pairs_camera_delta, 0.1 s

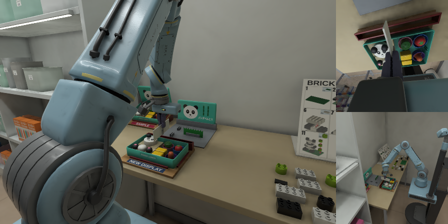R -24 47 711, 5 94 34, 88 12 -46, 2. Base. Camera 367, -3 -95 -30

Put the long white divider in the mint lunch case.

position x=-13 y=+17 z=-31 rotation rx=+0.3 ry=-0.1 rz=+0.1 grip=-2
